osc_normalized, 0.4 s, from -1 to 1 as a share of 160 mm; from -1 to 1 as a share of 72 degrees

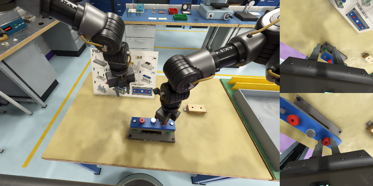R 394 -88 133, 0 -1 -100, 76 -65 0, 25. L 490 115 210, 0 0 -100, 42 -91 0, 38. Base. Camera 128 6 629, 66 5 -75, 8 -100 0

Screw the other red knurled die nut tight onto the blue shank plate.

[0.000, 0.000, 0.000, 0.000, 0.000, -0.007, 0.36, 0.000, 0.000, 0.000, 0.000, 0.000, 0.000, 0.31, 0.000, 0.000, 0.000]
